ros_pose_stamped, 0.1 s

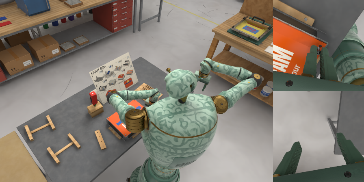R 320 -312 310, -1 1 -100, 72 69 0, 66. L 330 19 93, 0 0 -100, -72 -69 0, 8. Base. Camera -502 430 1305, 65 -22 -73, -26 -96 5
right_pose: {position: {x: 0.3199, y: -0.3124, z: 0.3102}, orientation: {x: -0.392, y: -0.920, z: -0.002, w: 0.004}}
right_gripper: {position: 0.0664}
left_pose: {position: {x: 0.3299, y: 0.0190, z: 0.0927}, orientation: {x: 0.919, y: -0.394, z: -0.002, w: 0.002}}
left_gripper: {position: 0.0079}
base: {forward: 0.0000, left: 0.0000, turn_left: 0.000}

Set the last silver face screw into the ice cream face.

right_pose: {position: {x: 0.3202, y: -0.3124, z: 0.3100}, orientation: {x: -0.392, y: -0.920, z: -0.002, w: 0.005}}
left_pose: {position: {x: 0.3329, y: 0.0182, z: 0.0913}, orientation: {x: 0.919, y: -0.394, z: -0.002, w: 0.000}}
left_gripper: {position: 0.0000}
base: {forward: 0.0000, left: 0.0002, turn_left: 0.000}
